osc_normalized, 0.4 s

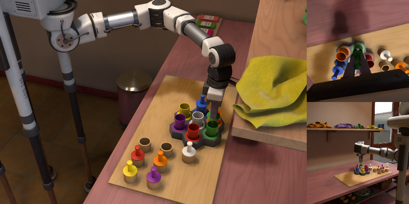R 811 -41 139, 1 0 -100, 1 -100 0, 17. Base. Camera 895 -938 888, -25 74 -62, 95 32 0

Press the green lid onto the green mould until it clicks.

[0.010, -0.001, -0.165, 0.000, 0.000, 0.000, 0.75, 0.000, 0.000, 0.000]
